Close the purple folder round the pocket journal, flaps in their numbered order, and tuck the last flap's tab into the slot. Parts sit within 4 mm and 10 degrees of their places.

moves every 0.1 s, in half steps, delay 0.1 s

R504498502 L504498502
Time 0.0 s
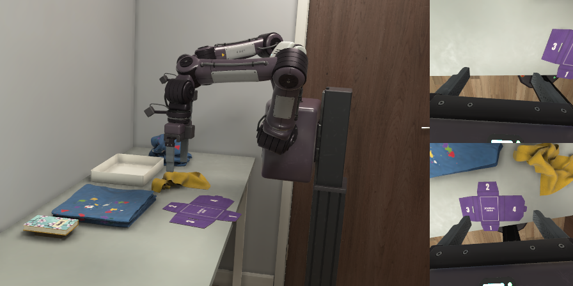C513 R476585706500600500526500597110e555510743 L478598598500600500526500597110e554523591

R504496502 L504494502
R502486501e496490498 L502486501e496488500
R502474501e495476497 L502474501e496474500
R504464502e496464498 L504464502e496464500
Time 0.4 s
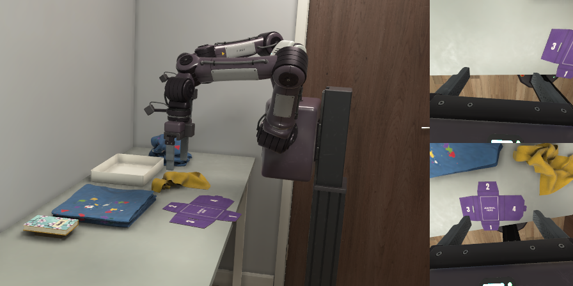C513 R476583706500600500526500597110e555509743 L478596598500600501526499597110e554522591

R504456502e496462498 L504454502e497458501
R504446502e499460497 L504444502e497454505
R504450502e497460496 L504450502e496456503
R504458502e496460498 L502458501e494460499
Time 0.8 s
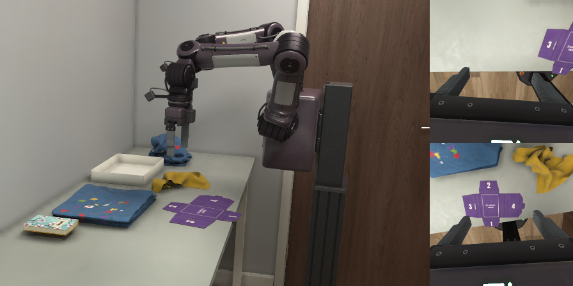C513 R476572706500600500526500597110e556500743 L478585598500600501526499597110e554513592

R502458501e497462496 L502458501e496460500
R502460501e497462496 L502460501e496460500
R504460502e496462498 L504460502e496460500
R504460502e496462498 L504458502e496460500
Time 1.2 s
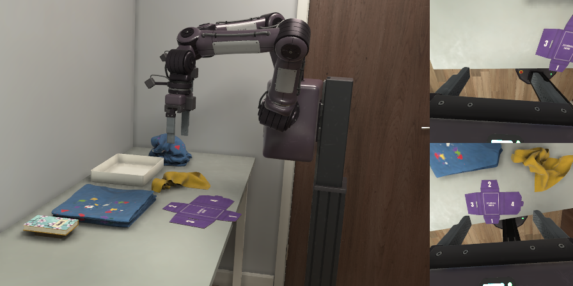C513 R476563706500600500526500597110e556491743 L478577598500600501526499597110e554504592

R504458502e495462497 L504456502e496460500
R504458502e495462497 L504458502e496460500
R504460502e495462497 L504460502e496460500
R504460502e495462497 L502460501e496460500
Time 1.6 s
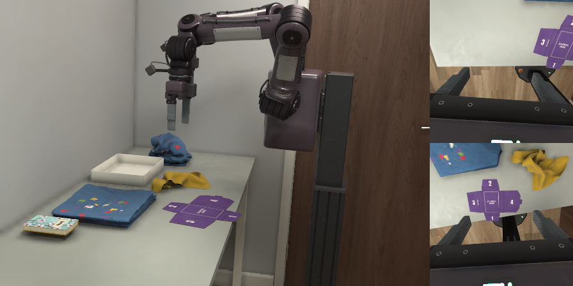C513 R476553706500600500526500597110e556480743 L478566598500600501526499597110e554492592

R504462502e495462497 L502460501e496460500
R502460501e495462497 L504460502e496460500
R504460502e495462497 L504460502e496460500
R504466502e494462499 L504466502e494464494
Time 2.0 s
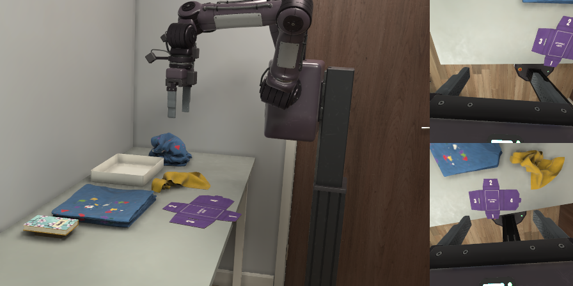C513 R476545706500600500526500597110e556473743 L478559598500600501526499597110e554486592

R504478502e491470500 L504478502e494472494
Re494486499 L504490502e495486497
hold
hold
